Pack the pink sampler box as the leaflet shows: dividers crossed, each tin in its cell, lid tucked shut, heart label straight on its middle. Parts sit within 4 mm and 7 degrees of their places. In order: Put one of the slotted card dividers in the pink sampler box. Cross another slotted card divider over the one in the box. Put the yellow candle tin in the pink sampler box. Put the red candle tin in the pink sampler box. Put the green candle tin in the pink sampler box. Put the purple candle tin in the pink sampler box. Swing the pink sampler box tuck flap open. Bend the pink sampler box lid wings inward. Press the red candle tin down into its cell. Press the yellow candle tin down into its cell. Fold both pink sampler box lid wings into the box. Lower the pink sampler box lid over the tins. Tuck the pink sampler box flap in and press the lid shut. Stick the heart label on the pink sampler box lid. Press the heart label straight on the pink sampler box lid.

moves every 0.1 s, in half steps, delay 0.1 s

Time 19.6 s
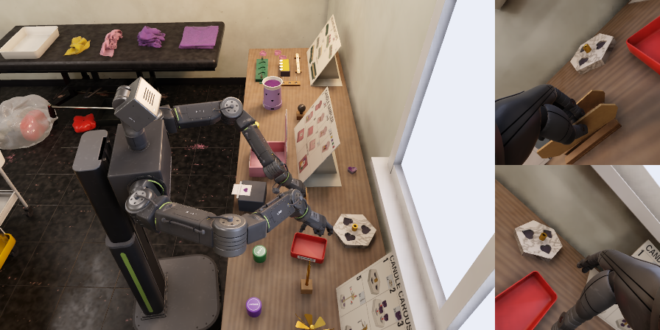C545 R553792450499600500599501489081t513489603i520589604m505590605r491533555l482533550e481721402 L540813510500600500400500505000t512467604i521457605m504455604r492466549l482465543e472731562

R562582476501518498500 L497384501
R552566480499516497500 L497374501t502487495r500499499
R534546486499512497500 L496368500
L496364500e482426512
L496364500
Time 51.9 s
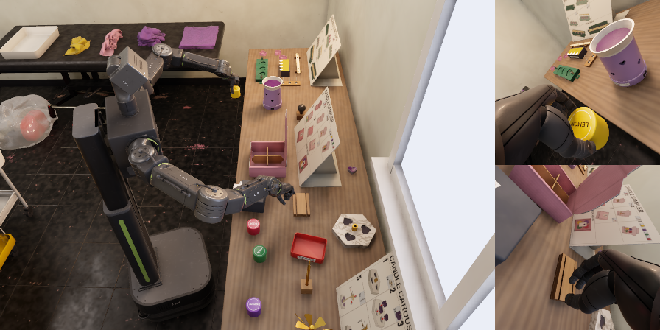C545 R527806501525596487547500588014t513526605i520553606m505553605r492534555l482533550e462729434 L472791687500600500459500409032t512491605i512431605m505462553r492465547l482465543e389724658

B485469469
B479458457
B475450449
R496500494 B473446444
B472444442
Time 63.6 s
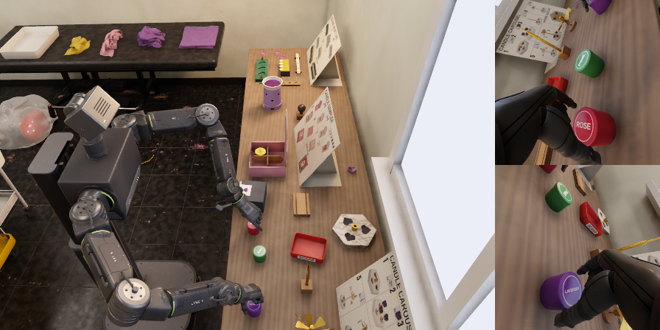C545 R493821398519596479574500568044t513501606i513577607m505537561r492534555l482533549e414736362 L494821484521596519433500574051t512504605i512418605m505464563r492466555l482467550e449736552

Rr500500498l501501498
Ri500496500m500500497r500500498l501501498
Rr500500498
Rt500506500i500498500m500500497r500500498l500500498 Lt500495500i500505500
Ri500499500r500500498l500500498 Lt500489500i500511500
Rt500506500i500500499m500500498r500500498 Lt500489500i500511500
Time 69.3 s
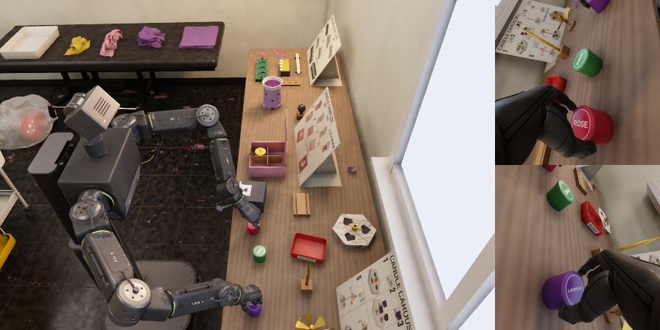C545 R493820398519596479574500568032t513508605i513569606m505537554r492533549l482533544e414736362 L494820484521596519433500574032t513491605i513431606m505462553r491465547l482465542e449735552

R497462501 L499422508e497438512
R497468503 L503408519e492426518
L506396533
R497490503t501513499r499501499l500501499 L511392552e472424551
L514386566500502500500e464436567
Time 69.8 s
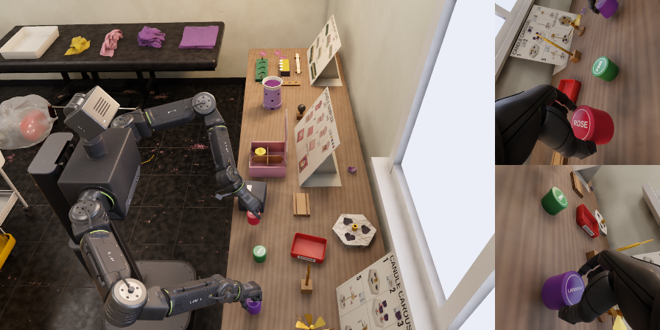C545 R493815398519596479574500568033t513508605i513569606m505537553r492534548l482534543e412734361 L495802488521596519433500574032t513491605i513431606m505462553r491465547l482465542e447720557

L518396583e457444573
L521410600e449460581
Rr500501499 L526436615e447480582
L530460627e443504585
L532484632500502500500e446522579
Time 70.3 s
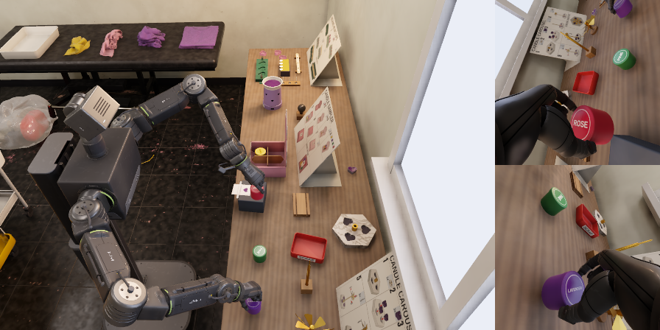C545 R493815398519596479574500568033t513508605i513569606m505537553r491535547l482535543e412733361 L500785507521596519433500575032t513491605i513431606m505462553r491465547l482465542e437713574

L531502634e450526568
L531516634e457538558
L531526634e460542550
L531532634e466540540
L531534634
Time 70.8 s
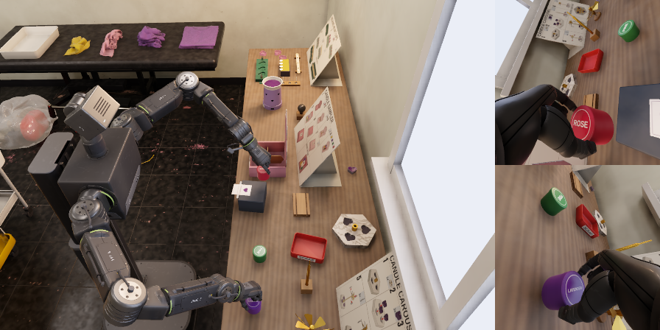C545 R493815398519596479574500568033t513508605i513569606m505537553r491536547l482535543e412733361 L507789534521596518434500575032t513491605i513431606m505462553r491465547l482465542e427720587

L532534632501502498500
L532532632
L531534630
L529532624
L524528609
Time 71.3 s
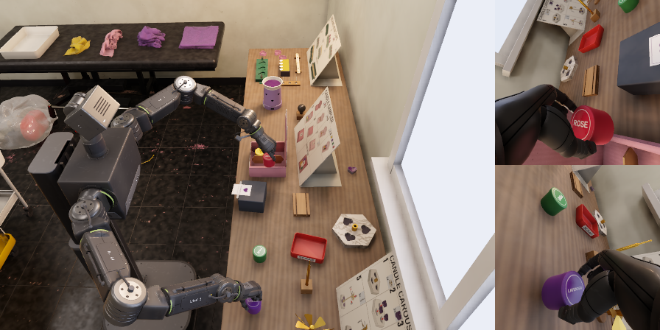C545 R493815398519596479574500568033t513508605i513569606m505537553r491536547l482535543e412733361 L514796561521596518435500576032t513492605i513431606m505462553r491465547l482465542e423729591

L519522590
R497498501 L511516561
L506508533
hold
L498498504
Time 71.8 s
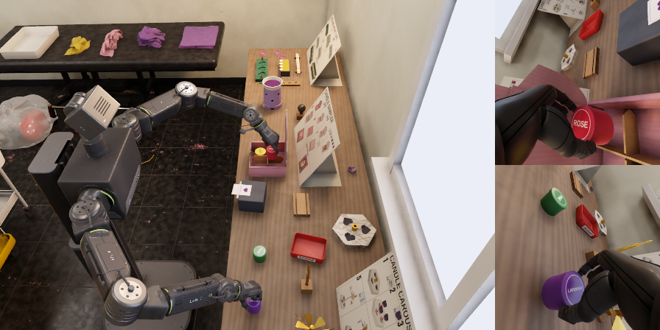C545 R493815398519596479574500568033t513508605i513569606m505537553r491536547l482535543e412733361 L517799573522596518435500576032t513491605i513431606m505462553r491465547l482465542e423734591

hold
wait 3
R498498499 L497496497
hold
L497496497500502500500
R498498499
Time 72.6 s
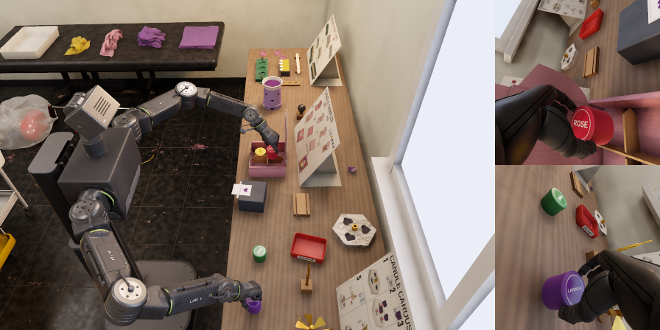C545 R493815398519596479574500568033t513508605i513569606m505537553r491536547l482535543e412733361 L517799573522596518435500576032t513491605i513431606m505462553r491465547l482465542e423734591

hold
hold
hold
L507516499
L518536499499500502500
L524558499e536536461
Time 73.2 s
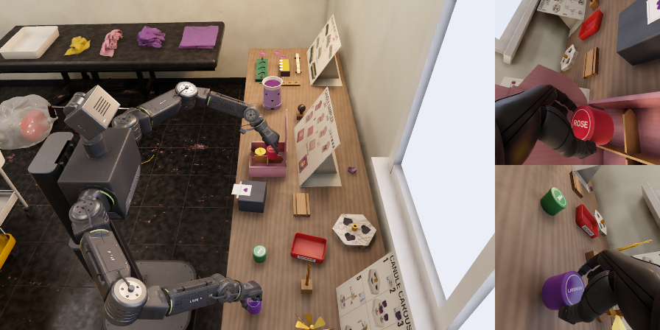C545 R493815398519596479574500568033t513508605i513569606m505537553r491536547l482535543e412733361 L518800573522596518436500577032t513491605i513431606m505462553r491465547l482465542e425736589

Rt502513499i500487499r500501500 L522568500e539544458
L513570499e526544463
L504564500e521544470
L498554499e514538476
L496542500e512532481
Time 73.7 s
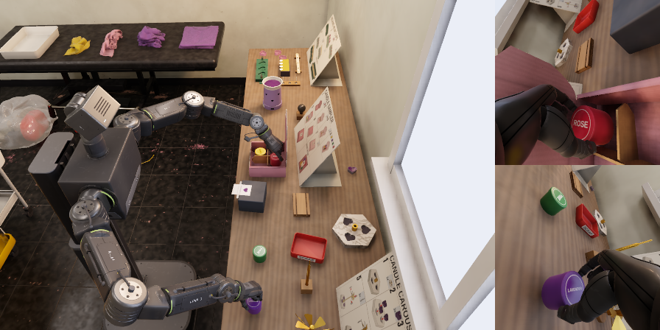C545 R494815398519596479574500568033t514508605i512569606m505537553r491536547l482535543e412733361 L521814573521596517436500577032t513492605i513431606m505462553r491465547l482465542e430744583

L496534498e510526482
L496528498e509522484
L498518499e508516486
Rt499513499 Le506510490
hold
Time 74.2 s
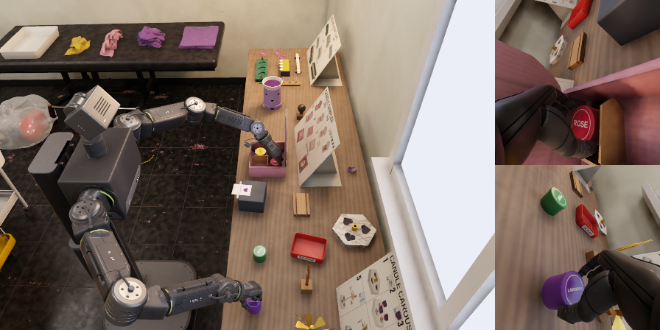C545 R493815398519596479574500568033t514508605i512569606m505537553r491536547l482535543e412733361 L521820573521596518436500577032t513491605i513431606m505462553r491465547l482465542e431748580

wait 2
Lt501490499i501510499r500499500
Lt500497500i500503500
Lt500501500i500499500r500501500
Lt500501500i500499500r500501500
Lt500502500i500498500
Lt500502500i500498500
Lt500502500i500498500
L496498498498500499500t500501500m500501502r500500502l500501501
Lm500501506r500499504l500502504
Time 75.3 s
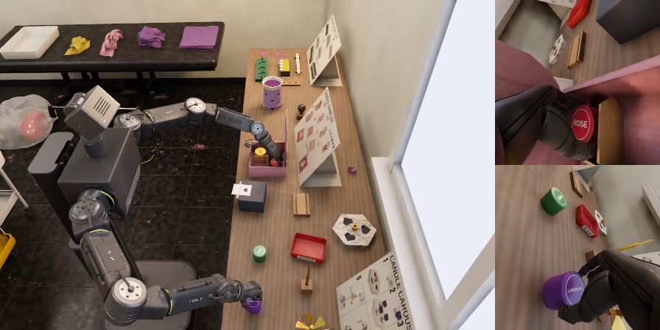C545 R493815398519596479574500568033t513508605i512569606m505537553r491536547l482535543e412733361 L521821573521596518436500576037t512495605i513427605m505462553r491465547l482465542e431748580

Lm500502506r500501505l500501503
Lm500501506r500501502l501502503
Rt499513499i502487499 Lm500500504r500500502l501501504
Lm500499503r500500503
Lm500499502
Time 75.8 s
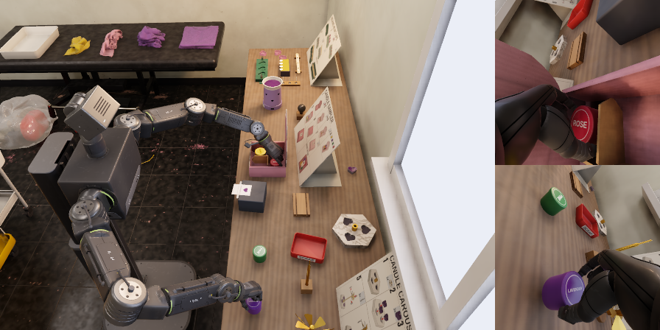C545 R493815398519596479574500568033t512508605i513569606m505537553r491536547l482535543e412733361 L521821573521596517436501576037t512495605i513427605m505464561r492466552l482468548e431748580

hold
L497486501r500500501l500500501
L496466500
L489434500
L477404497
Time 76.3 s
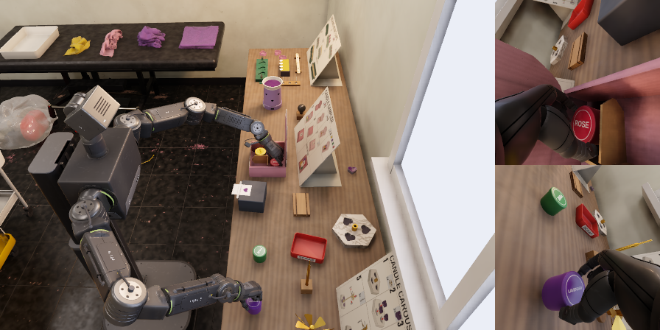C545 R494815398519596479574500568033t512508605i513569606m505537553r491536547l482535543e412733361 L521818573521596517436501576037t512495605i513427605m505463562r492466555l482467550e430745583

L462396476499500502500e462420549
Rt502513499 L451410441497500503500
L443436403495498507500
L442462379492498508500
L444478364492498508500e507454494
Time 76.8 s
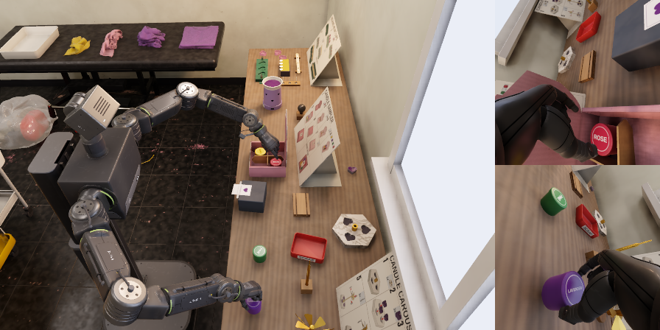C545 R493815398519596479574500568033t513508605i513569606m505537553r491536547l482535543e412733361 L514801563520597516435501576037t512495605i513427605m505463562r492466555l482467550e423731591

L445486360492500508500e517458485
L445488356492500508500e524464478
L447490357492500510500e531482472
L451492356492500510500
L458494355492500508500
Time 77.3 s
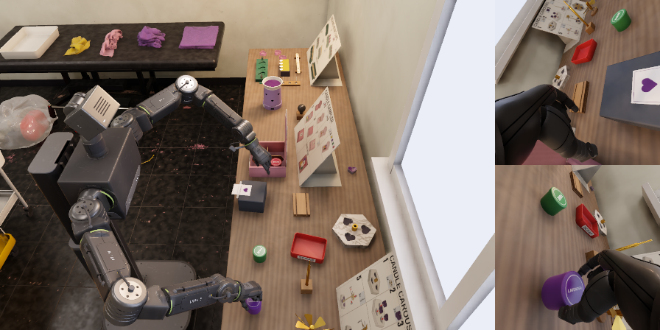C545 R493815398519596479574500568033t513508605i513569606m505537553r491536547l482535543e412733361 L503799535515598512434500575037t512495605i513427605m505463562r492466555l482467550e428725587

L464498353492500508500
L471502351492498508500
L478506350492498508500e563506422
L486508351492498508500
L492510352493500506500
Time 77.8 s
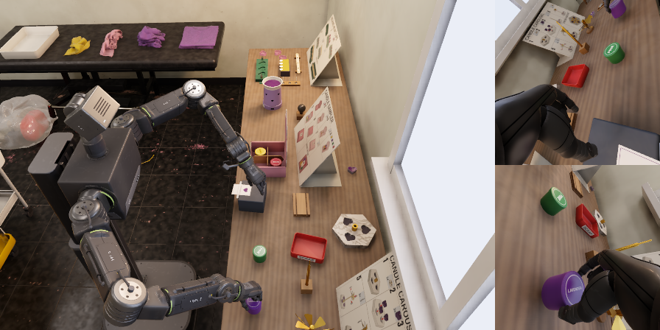C545 R493815398519596479574500568033t513508605i513569606m505537553r491536547l482535543e412733361 L497799505509599508434500575037t512495605i513427605m505463562r492466555l482467550e439725573

L499512352493500506500
L503516352493498506500e554526386
L509518352491498505500e545526380
L510518355491498505500
L511518359493500506500
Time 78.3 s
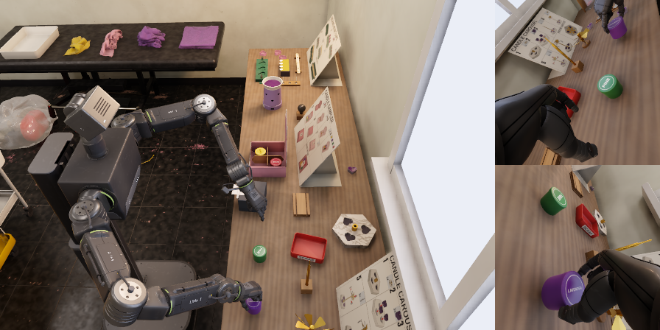C545 R493815398519596479574500568033t513508605i513569606m505537553r491536547l482535543e412733361 L498802475504600504433500574037t512495605i513427605m505463562r492466555l482467550e450730551

L509516374493500506500
L508512397494498504500
L505508431
L503504462
hold
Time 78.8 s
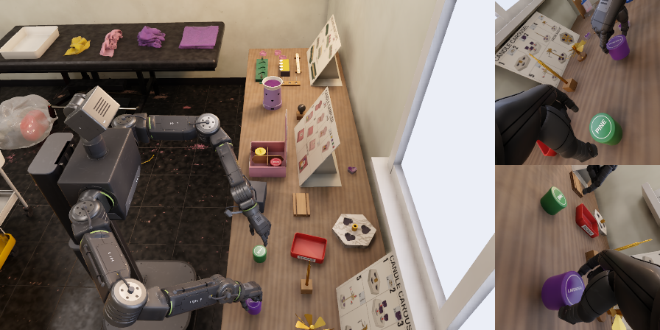C545 R493815397519596479574500568033t513508605i513569606m505537553r491536547l482535543e412733361 L499805452500600500432499574037t512495605i513427605m505463562r492466555l482467550e452736533

hold
hold
L497498503
hold
hold
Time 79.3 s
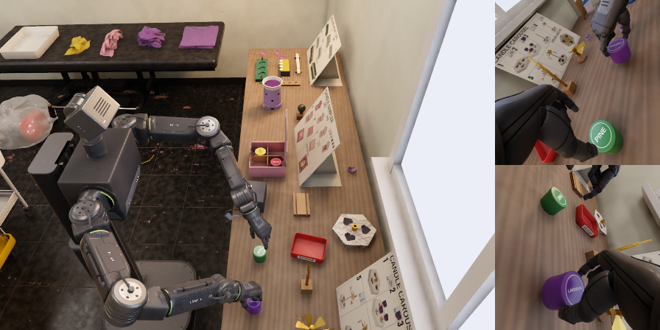C545 R493815398519596479574500568033t513508605i513569606m505537553r491536547l482535543e412733361 L499805451500600500432500573037t512495605i513427605m505463562r492466555l482467550e452736532

L498510504t500503500i500496500
L498522504t500509500i500491500e499514491
L497540503i500491500e499524487
L497552503e496528483
Rt502513499i500488499 L497558501
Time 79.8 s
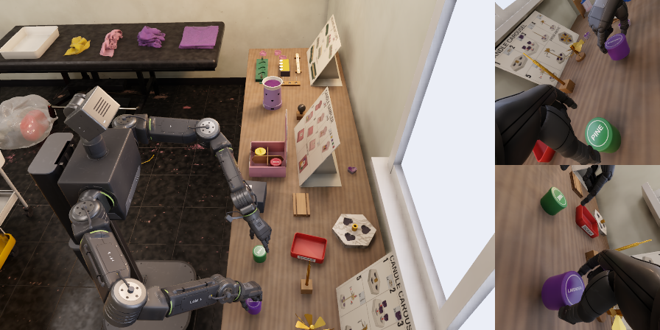C545 R493815398519596479574500568033t513508605i513569606m505537553r491536547l482535543e412734361 L500811451500600500432500574051t512504605i512417605m505463562r492466555l482467550e452739531

L497558501
L497550501
L497538503
L497522503
hold
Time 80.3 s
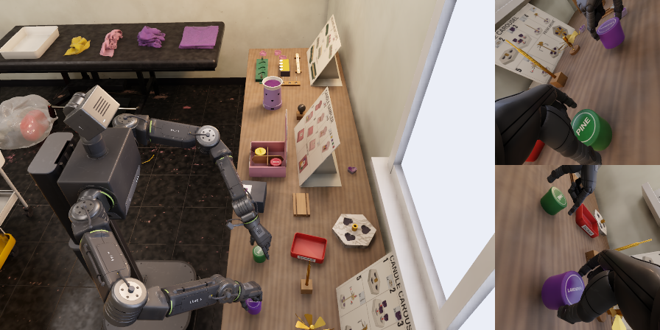C545 R493815398519596479574500568033t514508605i512569606m505537553r491536547l482535543e412733361 L499820451500600500432500574051t513504605i512417605m505463562r492466555l482467550e451745528

L497502501
hold
hold
Rt499513499
hold
L497498503
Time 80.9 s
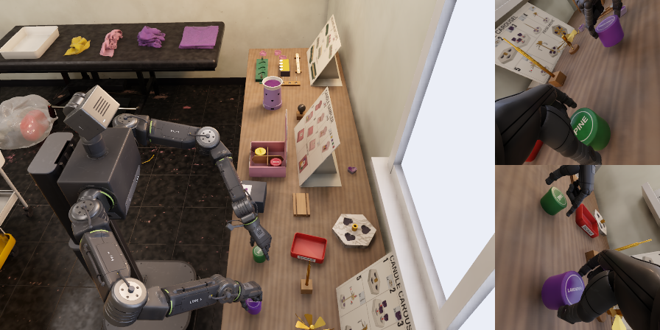C545 R493815398519596479574500568033t513508605i512569606m505537553r491536547l482535543e412733361 L500821451500600500432500574051t513504605i512417605m505463562r492466555l482467550e451745528

L498498506
hold
hold
L497498503
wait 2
Lt500494500i500505500
Lt500489500i500510500
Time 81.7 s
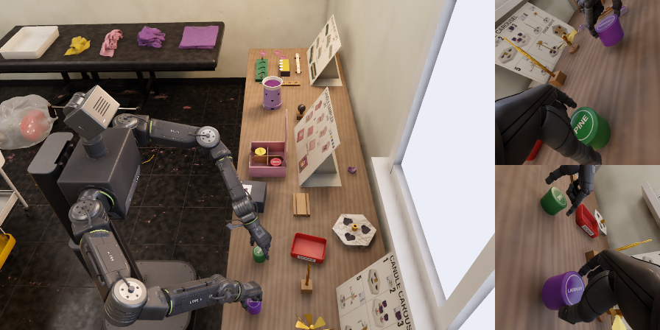C545 R493815398519596479574500568033t513508605i512569606m505537553r491536547l482535543e412733361 L500821451500600500432500574051t513504605i512417606m505463562r492466555l482467550e451745529

Lt500489500i500511500
Lt500489500i500510500
Lt500490500i500510500
Lt500497500i500502500
Lt501494500i501506500m500500498r500500498l500499498
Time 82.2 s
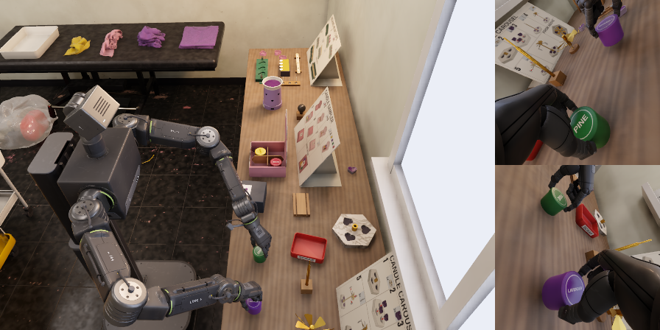C545 R493815398519596479574500568033t513508605i512569606m505537553r491536547l482535543e412733361 L500821451500600500432500574033t513492605i512429606m505463562r492466555l482467550e451745529

Lt501489499i501510499m500500497l501500498
Lr500500498
Lt500488499i501512499m500500497r500500498l501500498
Lt500488499i501513499r500500498
Lm500500497r500500498l500500498
Lr500500498l500500498
hold
R498494506 L497496503i501512499m500500498r500500498l500499498
R498482516 L497480503
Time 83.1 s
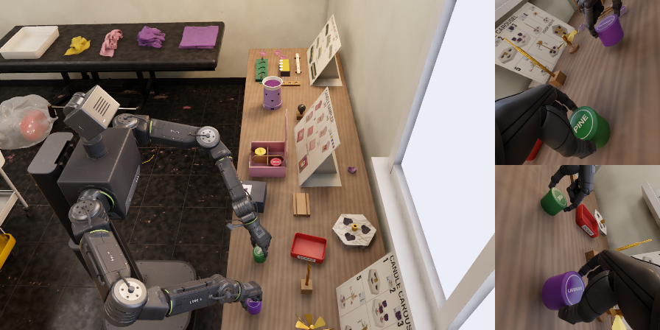C545 R493815398519596479574500568033t513508605i512569606m505537553r491536547l482535543e412733361 L500821451500600500432500574032t513491605i513430606m505463556r492466550l482467545e451745529

R500462532 L497462503m500500498r500499498l500499498
R501438555 L497442503
R504420573500498500500 L498428504m500499498l500499499e507456514
R505408582e524466516 L497416503e507448514
R505408582e526462520 L497404501t501488499r500499499e505440513
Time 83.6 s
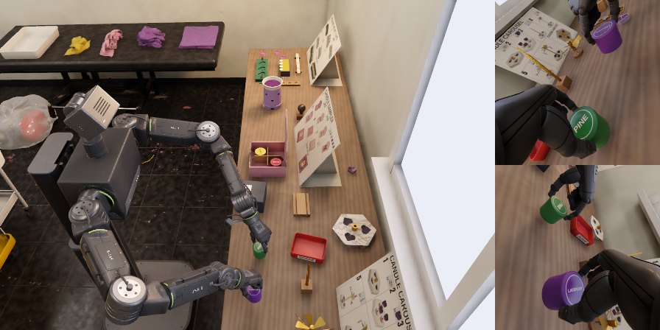C545 R494803408520596480573500568033t513508605i512569606m505537553r491536547l482535543e414730361 L500810452501600500432501573032t512491605i513430606m505462553r492465548l482465543e452738531

R503420571500498500500 L497398503
R501438555 L497398503
R501462535 L496414500
L497434501
Rt499513499i502487499 L497458501
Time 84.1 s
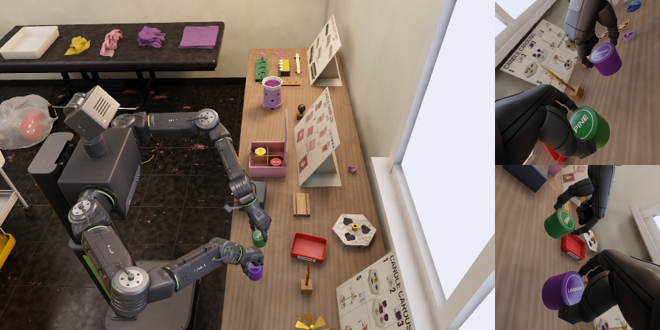C545 R495792418520596480573500569033t513508605i512569606m505537553r491536547l482535543e417725364 L500792452501600500432500573032t513491605i513430606m505462553r492464547l482465543e452728535

hold
hold
hold
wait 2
Rt502513499
hold
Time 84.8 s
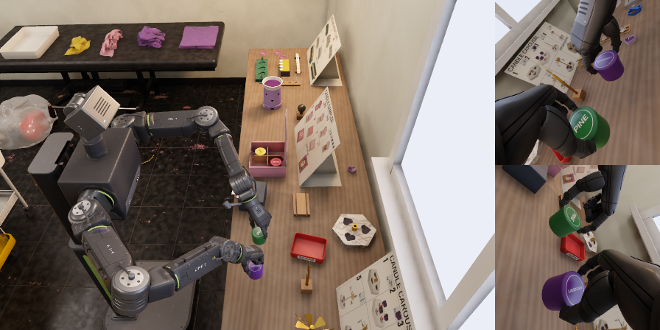C545 R495792418520596480573500569033t511508605i514569606m505537553r491536547l482535543e417725364 L500790452500600500432500574032t512491605i513430606m505462553r492464547l482465543e452727535

R497496503
hold
hold
hold
hold
B500505500
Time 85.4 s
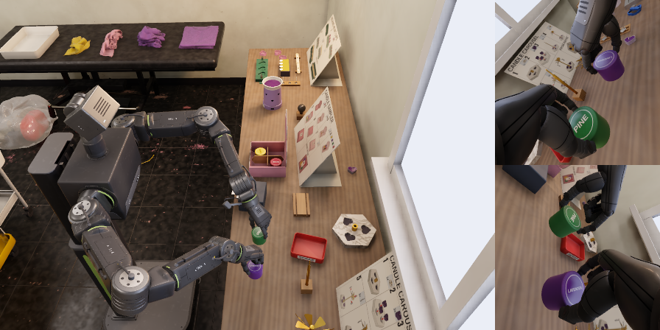C545 R495792418520596480573500569033t512508605i514569606m505537553r491536547l482535543e417724364 L500790452500600500432500574032t512491605i513430606m505462553r492464547l482465543e452727535

B500513500
B500523499
B500532499
Rt502513499i499487499 B500541499
R498498506 B500549499
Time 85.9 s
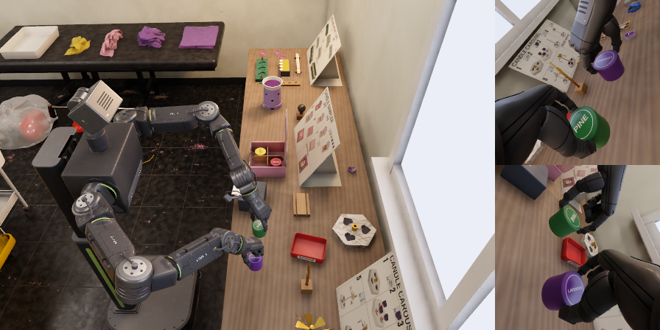C545 R496792431520596480573500569033t512508605i513569606m505537553r491536547l482535543e418724377 L500790464500600500432500574032t513491605i513430606m505462553r492464547l482465543e453727548

B500556499
B499561499
Lt502488499 B499566499
B500570499
B500572499
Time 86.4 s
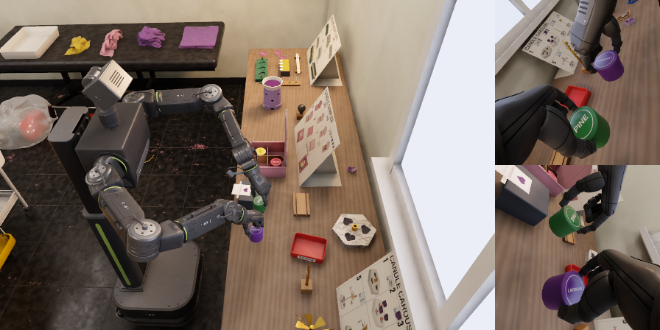C545 R497792463520596480573499568033t514508605i512569606m505537553r491536547l482535543e419725409 L501790496500600500433500574032t513491605i513430606m505462553r492464547l482465543e454727580

R498498504 B500572498
B500571498
B500569499
Rt499513499i502488499 B499566499
B499562499
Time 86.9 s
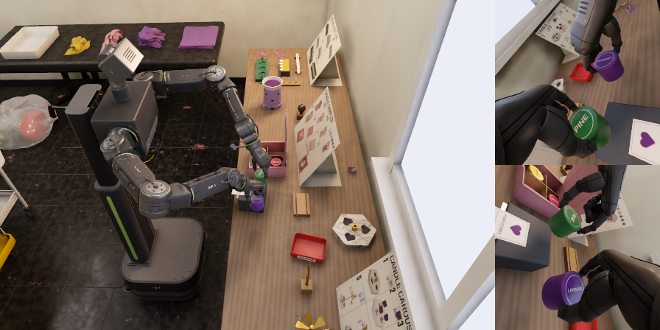C545 R498792499519596479573500568033t514508605i512569606m505537553r491536547l482535543e419725446 L503790532500600500433500574032t514491605i513430606m505462553r492464547l482465543e456727616

B500556499
B500549499
B500541499
L497498497 B500532499
B500523499
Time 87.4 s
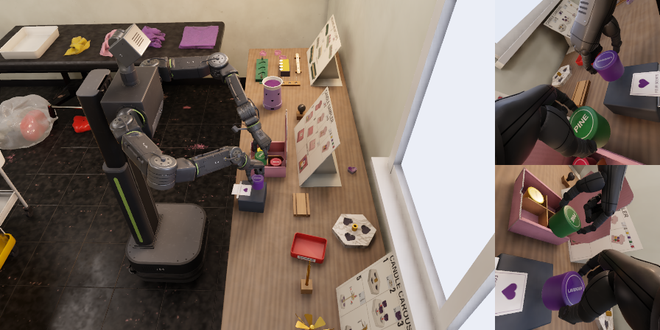C545 R499792523519596479574500568033t512508605i513569606m505537553r491536547l482535543e420725470 L504790557500600500433500575032t514491605i513430606m505462553r492464547l482465543e458727640

B500513500
hold
Lt500488499
hold
hold
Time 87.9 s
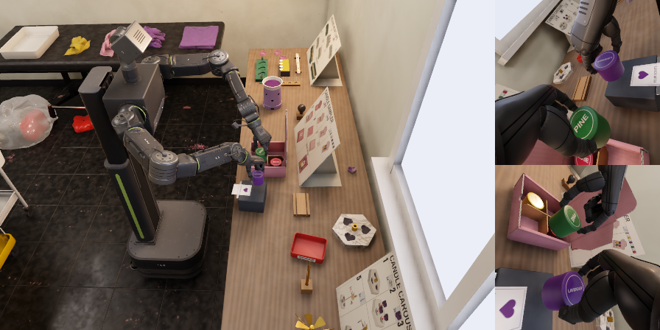C545 R499792526519596480574500568033t512508605i513569606m505537553r491536547l482535543e420725473 L504790559500600500433500575032t513491605i513430606m505462553r492464547l482465543e458727643

hold
hold
hold
hold
L495508517500502500500
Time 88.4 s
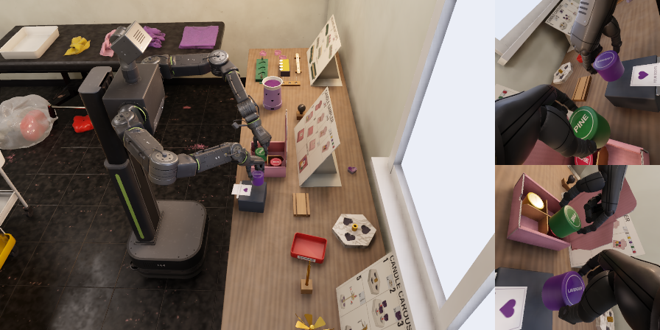C545 R499792526519596479574500568033t512508605i513569606m505537553r491536547l482535543e420725473 L504790559500600500433500575032t513491605i513430606m505462553r492464547l482465543e458726643

L494520536500504500500
L493534560500506500500
L491544574500508500500
L491542570500508500500
L491536559500508500500
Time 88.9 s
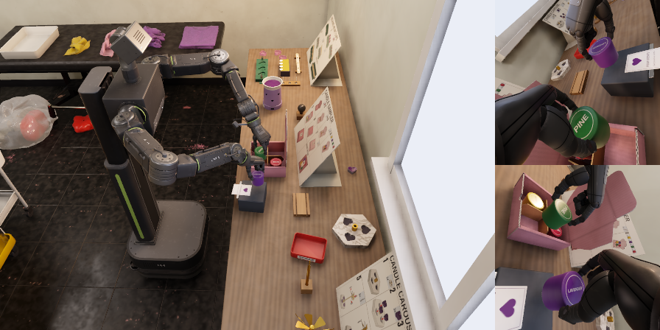C545 R499792526519596479574500568033t512508605i513569606m505537553r491536547l482535543e420725473 L503796569500600500436500577032t513491605i513430606m505462553r492464547l482465543e457730652

L494520536
hold
hold
hold
hold
L498518504499500502500e500506494
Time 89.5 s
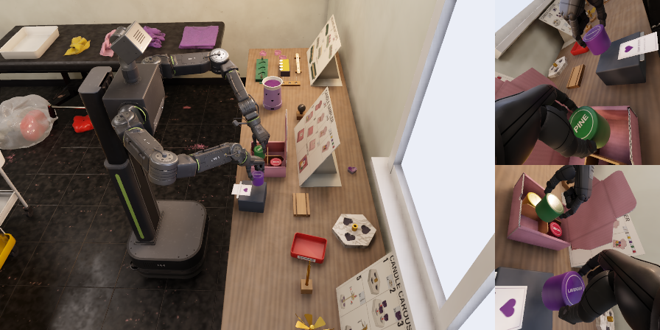C545 R499792526519596479574500568033t512508605i513569606m505537553r491536547l482535543e420725473 L503799574500600500438500579032t513491605i513430606m505462553r492464547l482465543e456731656

L500538504
L500560506
L500568504
L498568504
L497562503500498500500t499488499
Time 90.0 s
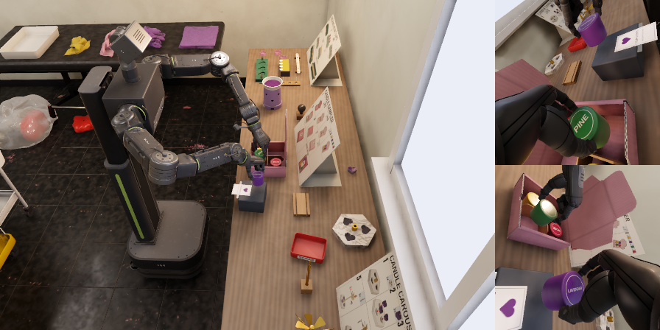C545 R499792526519596479574500568033t512508605i513569606m505537553r491536547l482535543e421724473 L503809574499600500438500579032t513491605i513430606m505462553r492464547l482465543e456737654

L497550503
L497540503
L497532501
L497526501
L497518501
